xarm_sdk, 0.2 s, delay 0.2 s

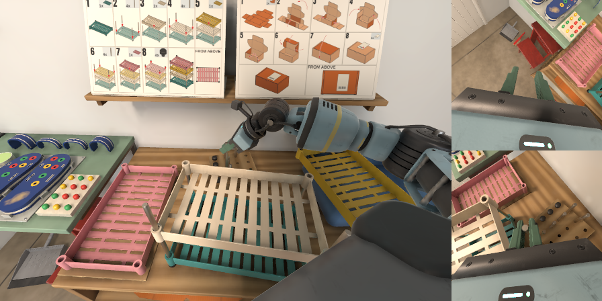R 596 -257 231, 50 44 -74, 65 -76 -1, 11. L 368 493 334, 61 5 -79, 8 -100 0, 35. Base. Head -27 40. Camera 160 -39 630, 68 -35 -64, -45 -89 0
right.set_servo_cartesian([595.6, -257.2, 231.4, -179.5, -42.1, 40.4])
right.set_gripper_position(83)
left.set_servo_cartesian([367.7, 493.4, 334.0, 179.8, -37.4, 4.6])
left.set_gripper_position(271)
base.move(0.0, 0.0, 0.0)
head.move(-27.0, 40.1)

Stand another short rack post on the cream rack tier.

right.set_servo_cartesian([613.2, -203.5, 278.9, -179.7, -42.3, 40.1])
right.set_gripper_position(0)
left.set_servo_cartesian([367.8, 493.7, 333.7, 179.8, -37.4, 4.6])
base.move(0.0, 0.1, 0.0)
head.move(-26.9, 40.2)
